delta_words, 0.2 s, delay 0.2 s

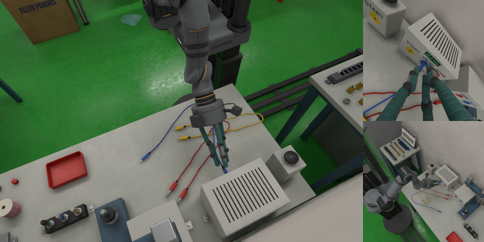R 106 714 276, 26 67 -69, 24 -74 -63, 24. Base. Camera 815, -3 86 52, 100 4 0

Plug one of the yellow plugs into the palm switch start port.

R left 14 up 9 away 23 cw 15 B500500500
